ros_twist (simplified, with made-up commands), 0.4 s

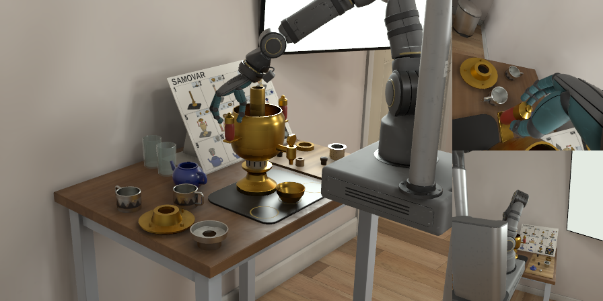R 441 209 232, 0 -1 -100, 75 66 -1, 34, tips 12 15 104, 20 62 105, 6 62 105. Base. Camera -634 1365 730, 64 -68 -35, -73 -68 -1

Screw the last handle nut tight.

twist: {linear: {x: 0.001, y: -0.001, z: 0.002}, angular: {x: 0.01, y: 0.00, z: 1.70}}
gripper: {position: 0.034}
thumb: {thumb_x: 0.000, thumb_y: 0.000, thumb_z: 0.000}
index: {index_x: 0.000, index_y: 0.000, index_z: 0.000}
middle: {middle_x: 0.000, middle_y: 0.000, middle_z: 0.000}
cmd_vel: {linear: {x: 0.000, y: 0.000}, angular: {z: 0.000}}
